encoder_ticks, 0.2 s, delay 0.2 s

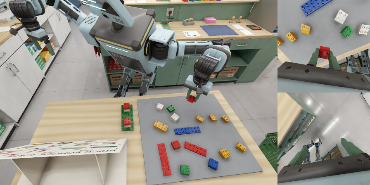R joints 13 133 37 108 131 -87 38, 434 -314 220, 0 0 -100, 0 -100 0, 110. L joints 117 118 -70 130 -78 100 9, 247 518 83, 1 0 -100, -8 -100 0, 31. Torso joints 334. Base. Camera 789 495 625, -60 -33 -73, -49 87 0
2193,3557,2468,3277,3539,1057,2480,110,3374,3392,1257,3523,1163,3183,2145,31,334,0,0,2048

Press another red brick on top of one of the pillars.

2194,3557,2469,3275,3539,1056,2479,110,3314,3187,1348,3526,1172,3210,2467,1,334,0,0,2048
